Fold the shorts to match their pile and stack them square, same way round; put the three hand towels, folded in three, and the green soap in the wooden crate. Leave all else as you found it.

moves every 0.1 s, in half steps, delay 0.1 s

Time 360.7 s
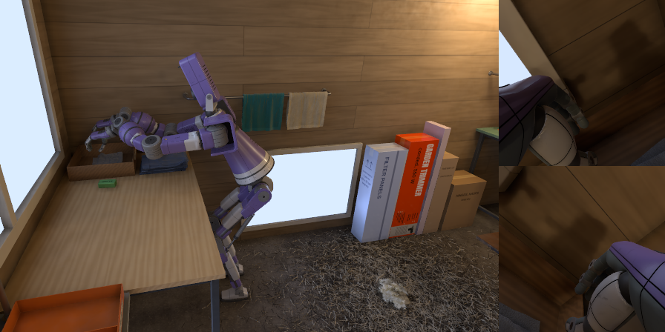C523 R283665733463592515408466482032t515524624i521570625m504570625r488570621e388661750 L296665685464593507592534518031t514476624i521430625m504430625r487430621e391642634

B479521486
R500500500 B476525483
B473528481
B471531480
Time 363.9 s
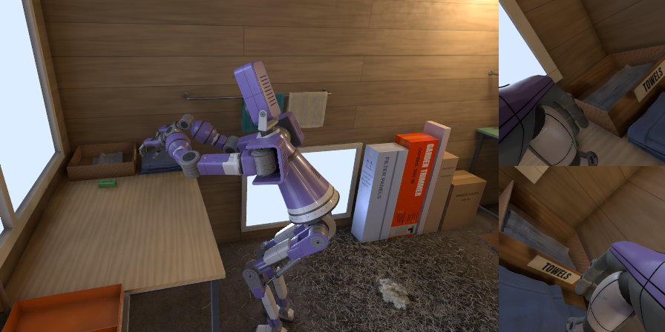C523 R379665716471592527407466516032t515524624i521570625m504570625r488570621e482661696 L374665667469593519593534484031t514476624i521430625m504430625r487430621e444642586

Re514476541
Re513474537
Re512470534
Re512466534
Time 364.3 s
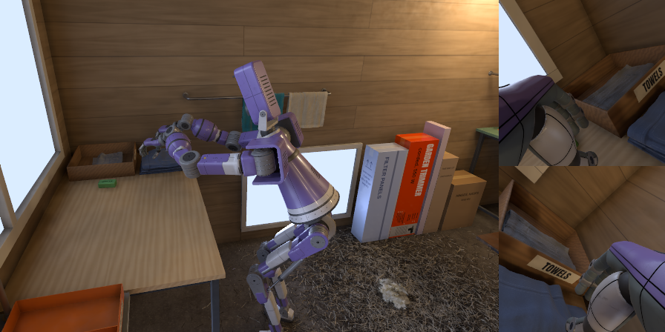C523 R379665716471592527408466516032t515524624i521570625m504570625r488570621e485656704 L374665667469593519593534484031t514476624i521430625m504430625r487430621e444642586

Re511466530
Re509464527
Re508462525
hold
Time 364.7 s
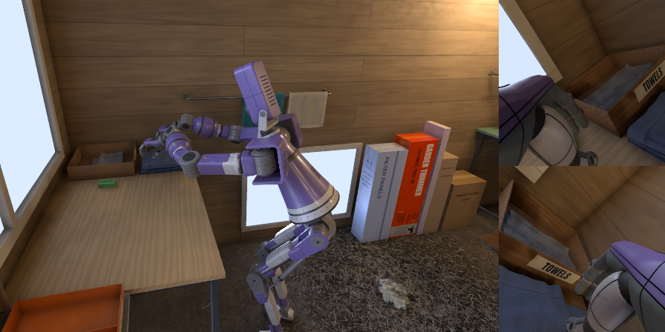C523 R379665716471592527408466516032t515524624i521570625m504570625r488570621e487648710 L374665667469593519593534484031t514476624i521430625m504430625r487430621e444642586

hold
hold
R502496499495502503500t500497500i500503500m500503500r500503500 L502496492504498499500t501503500i500498500m500497500r500497500
R507490496488502505500t500494500i500506500m500506500r500506500 L502490484511498499500t501506500i500494500m500494500r500494500
